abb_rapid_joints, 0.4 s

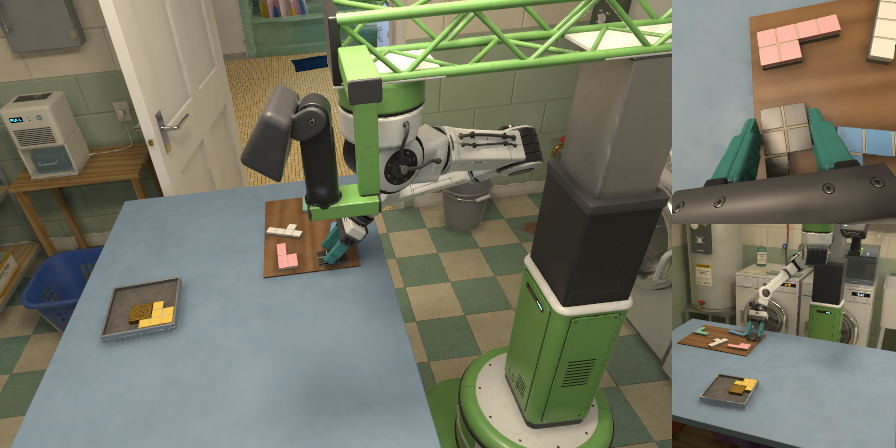R joints 158 76 -131 119 -89 32 -54, 447 -261 875, 65 4 -76, 6 -100 0, 52. Torso joints 492. Base. Camera 452 750 1693, -2 -81 -59, -99 8 -7
MoveAbsJ [157.5,75.7,-131.1,118.5,-89.4,31.8,-54.1], vmax, fine, tool0;
g_MoveTo 51.6;
Set_torso [491.8];
Set_base [0.0,0.0,0.0];

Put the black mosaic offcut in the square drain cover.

MoveAbsJ [152.1,77.2,-126.3,122.5,-94.9,32.9,-41.0], vmax, fine, tool0;
g_MoveTo 41.7;
Set_torso [492.6];
